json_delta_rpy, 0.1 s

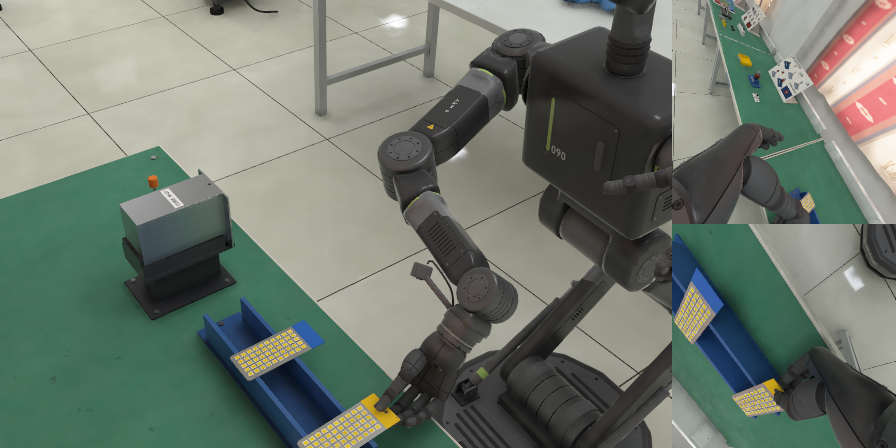R 586 167 63, 95 26 -15, -8 -26 -96, 0, tips 16 41 123, 21 52 126, 4 49 124, -13 46 121, -28 49 109. L 354 328 412, 87 -31 -39, -21 -94 28, 96, tips 15 12 123, 21 -106 124, 4 -106 125, -13 -107 122, -28 -104 102. Base. Camera 1014 759 963, -40 -68 -61, -86 51 0

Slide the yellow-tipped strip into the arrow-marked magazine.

{"right": {"position": {"x": -8.4, "y": -3.6, "z": 6.3}}}
